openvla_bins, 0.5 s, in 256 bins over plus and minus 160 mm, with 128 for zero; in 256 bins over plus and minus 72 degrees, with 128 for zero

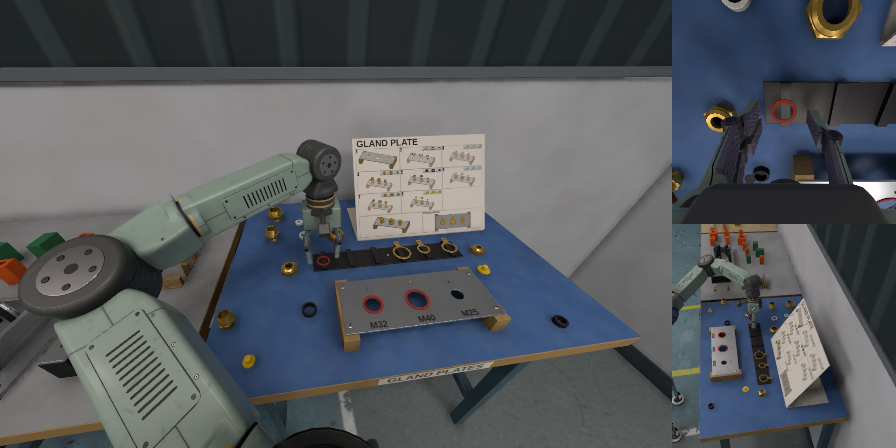R -33 74 584, 0 81 58, 99 -8 11, 57. Base. Camera 1324, 0 -81 -58

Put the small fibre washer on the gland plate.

128 137 135 129 128 128 107 128 128 128
